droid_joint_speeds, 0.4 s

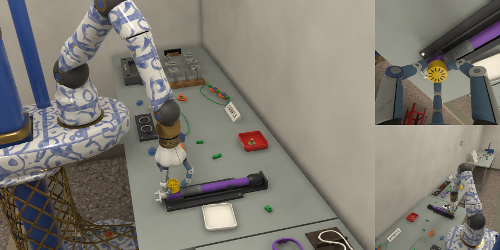R joints 53 37 -3 120 4 23 12, 282 -322 67, 0 0 -100, 33 -94 0, 51, tips 0 -33 146, 29 16 147, -29 17 146. Torso joints 558. Base. Camera 47 -1231 819, 26 82 -50, 94 -33 -5

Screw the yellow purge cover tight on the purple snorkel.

[-0.40, 0.04, -0.48, 0.00, 0.77, 0.05, 1.49, 0.66, 0.000, 0.005, 0.000, -0.008, -0.001, 0.000, 0.002, -0.002, 0.000, 0.001, 0.000, 0.000, 0.000]
